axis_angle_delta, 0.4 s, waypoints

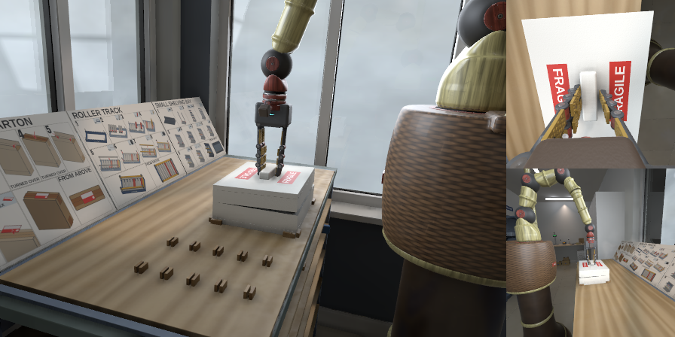R 496 68 140, -1 0 -100, -99 -17 1, 34. Base. Camera 102 972 395, 43 -87 -26, -89 -46 6

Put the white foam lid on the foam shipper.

rotation: -0.13 0.43 0.89 0.5
base: 0.0 0.0 0.0
